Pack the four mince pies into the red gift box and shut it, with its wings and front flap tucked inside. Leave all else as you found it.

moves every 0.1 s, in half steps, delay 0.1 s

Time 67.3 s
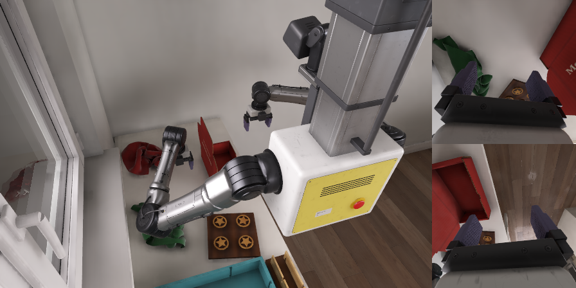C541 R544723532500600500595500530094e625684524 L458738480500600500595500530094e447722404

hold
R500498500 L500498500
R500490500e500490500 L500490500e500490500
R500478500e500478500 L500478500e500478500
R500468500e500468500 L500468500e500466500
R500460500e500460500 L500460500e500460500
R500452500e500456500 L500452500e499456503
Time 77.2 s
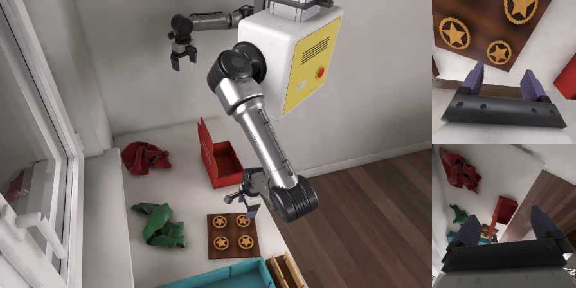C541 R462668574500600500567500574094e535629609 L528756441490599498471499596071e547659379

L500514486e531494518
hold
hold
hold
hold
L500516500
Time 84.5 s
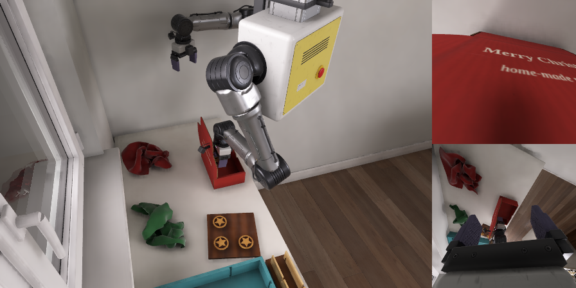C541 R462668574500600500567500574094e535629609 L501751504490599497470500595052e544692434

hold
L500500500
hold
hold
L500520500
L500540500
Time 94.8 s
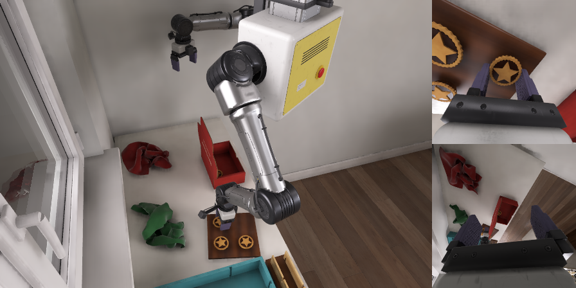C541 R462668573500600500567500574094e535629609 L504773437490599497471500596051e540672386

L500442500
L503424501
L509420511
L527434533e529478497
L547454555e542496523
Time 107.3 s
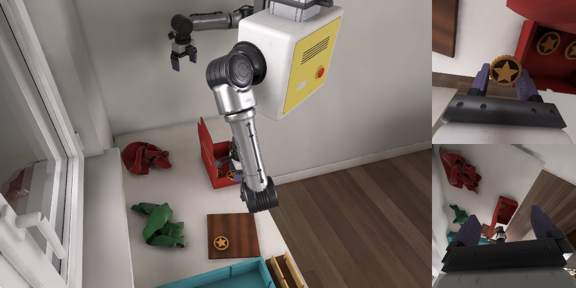C541 R462668573500600500567500574094e535629609 L518752485490599496471500596051e532688405

L486498601e496534594
L487500585
L490500564
L494500538
L498500518
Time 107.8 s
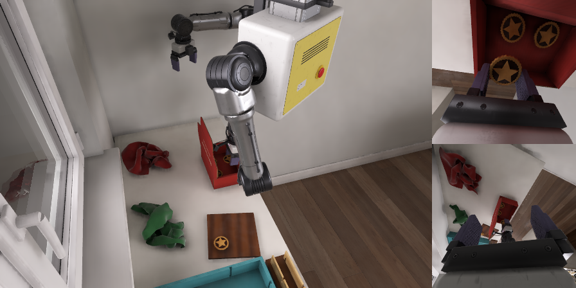C541 R462668574500600500567500574094e535629609 L515751508490599496471500596051e531696428

hold
L500498500
hold
hold
L500504500
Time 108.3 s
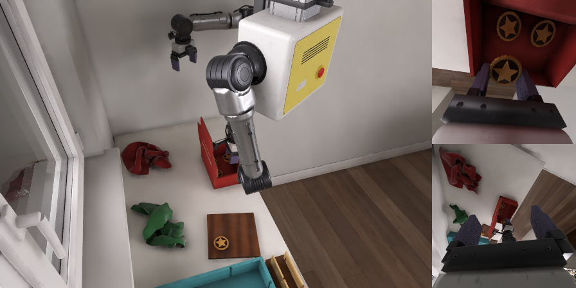C541 R462668573500600500567500574094e535629609 L515751509490599497471500596051e531696430

L500520500
L500538500
L500552500
L501558502
L501560502e485506510
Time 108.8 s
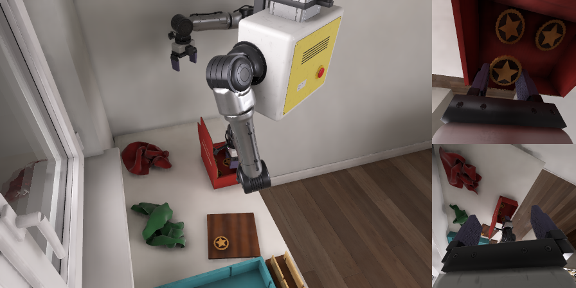C541 R462668573500600500567500574094e535629609 L515761509490599496471501596051e530696431

L500560500
L499552498
L503538501502500499514
L502522499
L500508500
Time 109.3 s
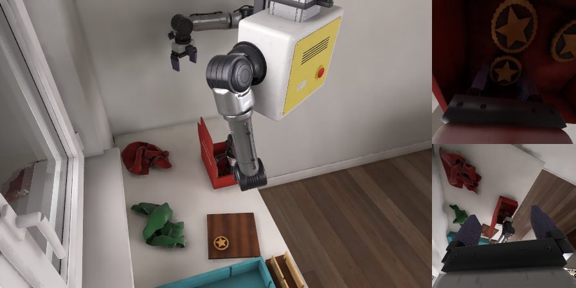C541 R462668574500600500567500574094e535629609 L515774509490599497471500596051e527698435

hold
L500500500
hold
hold
hold
hold
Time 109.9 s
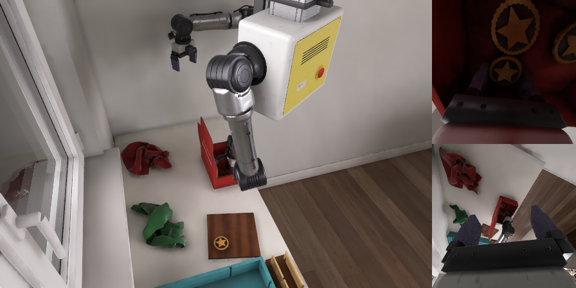C541 R462668573500600500567500574094e535629609 L515775509490599497471500596060e527698435

hold
L500472500
L500444500
L502426499e508494480
L501420494e508494476
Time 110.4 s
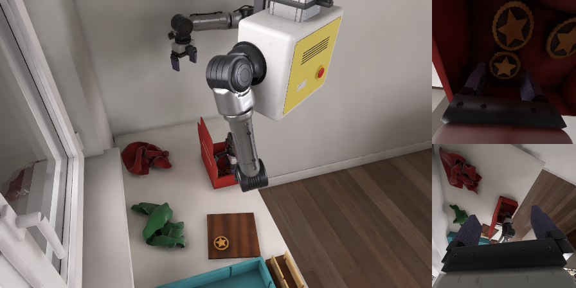C541 R462668574500600500567500574094e535629609 L515769509490600497471500596065e529697433

L501424473e512490461
L506438448e513484441
L509464420498500501500e510478421
L510488404e505470407
L512498396e502464402
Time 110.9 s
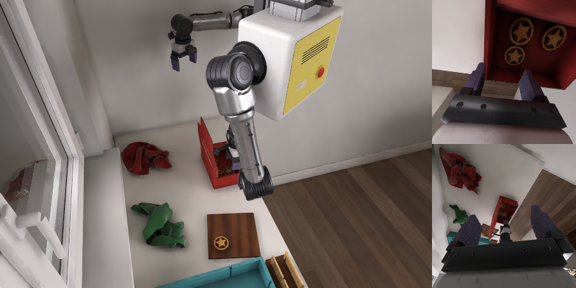C541 R462668574500600500567500574094e535629609 L516751499490599497471500596065e531693420

L512500396e499458405
L511500398e496454408
L511500398500500500506e493448411
L509502398e488444414
L503502397e482440418
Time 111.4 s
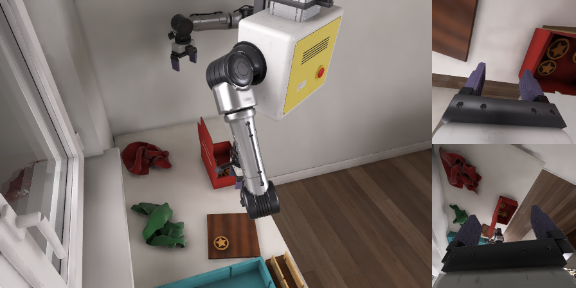C541 R462668573500600500567500574094e535629609 L520751471490599497471500596065e531682394

L491502397e472440422
L481504400e464440428
L473506402e457442435
L469506403e454440442
L466504402e453438447
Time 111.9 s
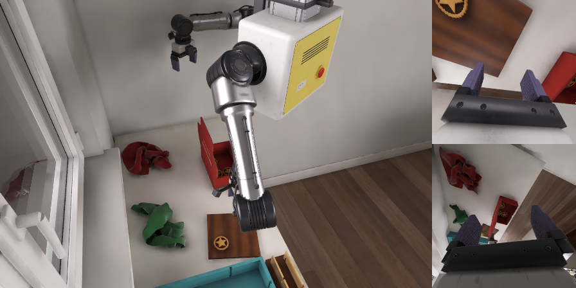C541 R462668573500600500567500574094e535629609 L517752443490599497471500596071e522665373

L466504402e452438453
L464506404e452440460
L468510409e457448468
L479522440e477476487
L491534472e494506502
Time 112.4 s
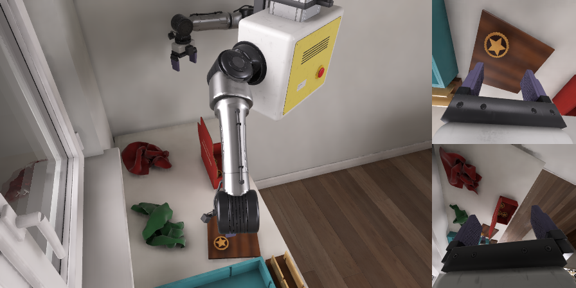C541 R462668573500600500567500574094e535629609 L507754417490599497471500596071e509649361

L497526492
L499512496
hold
hold
hold
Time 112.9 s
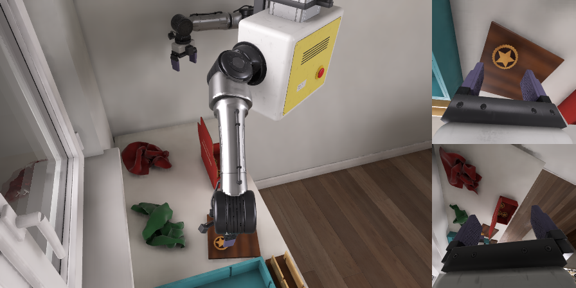C541 R462668573500600500567500574094e535629609 L506759413490599497471500596071e509650362

hold
L498516501
L498534501
L499542503
L500544500
L499540498
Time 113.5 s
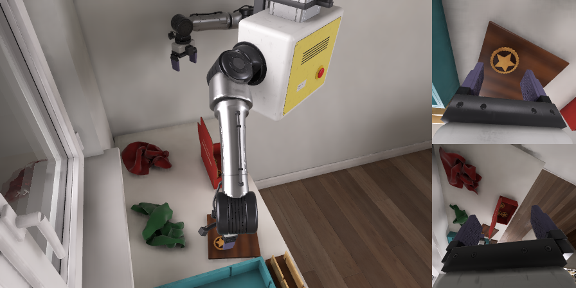C541 R462668574500600500567500574094e535629609 L506765413490599497471500596071e510654364

L500532500500500500497
L500520500500500500496
L498510501
hold
hold
